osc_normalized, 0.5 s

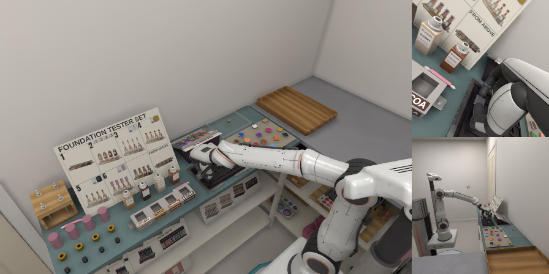R 605 106 18, 10 -10 -99, 99 0 10, 9, tips 25 46 155, 25 87 157, 9 64 89, -15 61 79, -31 60 72. Base. Camera -45 585 930, 60 -46 -66, -61 -79 0

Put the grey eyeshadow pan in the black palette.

[-0.002, 0.004, -0.028, 0.125, 0.109, -0.001, 1.00, 0.000, 0.000, 0.000, 0.000, 0.000, 0.000, 0.000, 0.000, 0.000, 0.000, 0.000, 0.000, 0.000, 0.000, 0.000, 0.000, 0.000, 0.000]
